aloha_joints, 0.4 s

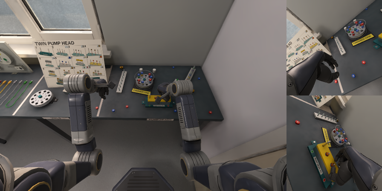R joints -8 22 0 94 6 -79 -23, 543 -121 59, 8 -14 -99, 87 49 0, 8, tips 18 30 106, 18 64 108, 6 43 74, -10 40 65, -22 40 58. L joints 1 24 1 110 1 -97 -2, 502 207 134, -1 0 -100, -100 0 1, 14, tips 15 -32 125, 24 -61 126, 6 -62 126, -10 -40 66, -21 -39 59. Torso joints 581. Base. Head 0 52. Camera 109 0 636, 61 0 -79, 0 -100 0
[0.020, 0.423, 0.024, 1.914, 0.019, -1.696, -0.037, 0.15, 0.015, -0.032, 0.125, 0.024, -0.061, 0.126, 0.006, -0.062, 0.126, -0.010, -0.040, 0.066, -0.021, -0.039, 0.059, -0.143, 0.393, 0.003, 1.635, 0.099, -1.371, -0.410, 0.09, 0.018, 0.030, 0.106, 0.018, 0.064, 0.108, 0.006, 0.043, 0.074, -0.010, 0.040, 0.065, -0.022, 0.040, 0.058, 0.581, 0.000, 0.000, 0.000, 0.001, 0.907]

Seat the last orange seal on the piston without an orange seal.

[0.020, 0.423, 0.024, 1.915, 0.019, -1.697, -0.037, 0.14, 0.015, -0.033, 0.125, 0.024, -0.062, 0.126, 0.006, -0.061, 0.126, -0.010, -0.040, 0.066, -0.021, -0.039, 0.059, -0.111, 0.421, 0.043, 1.608, 0.207, -1.417, -0.429, 0.09, 0.018, 0.030, 0.106, 0.018, 0.064, 0.108, 0.006, 0.043, 0.074, -0.010, 0.040, 0.065, -0.022, 0.039, 0.059, 0.581, 0.000, 0.000, 0.000, 0.002, 0.907]
